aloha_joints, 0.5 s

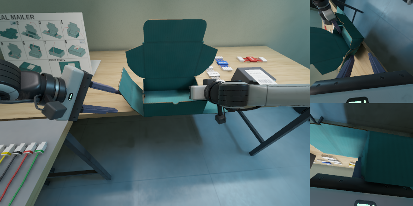R joints 99 47 -112 120 -149 62 -91, 585 -170 800, 79 8 -60, -9 100 0, 2. L joints 119 71 -116 135 -100 41 -56, 445 141 861, 51 -52 -69, -59 37 -72, 55. Torso joints 189. Base. Head 1 46. Camera 149 2 1159, 70 1 -72, 2 -100 0
[2.071, 1.247, -2.017, 2.363, -1.745, 0.712, -0.986, 0.43, 1.720, 0.828, -1.947, 2.092, -2.592, 1.075, -1.583, 0.02, 0.189, 0.000, 0.000, 0.000, 0.019, 0.801]

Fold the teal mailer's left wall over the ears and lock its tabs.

[2.111, 1.068, -1.980, 2.354, -1.918, 0.838, -1.015, 0.43, 1.714, 0.826, -1.956, 2.080, -2.576, 1.056, -1.596, 0.00, 0.189, 0.000, 0.000, 0.000, 0.021, 0.799]
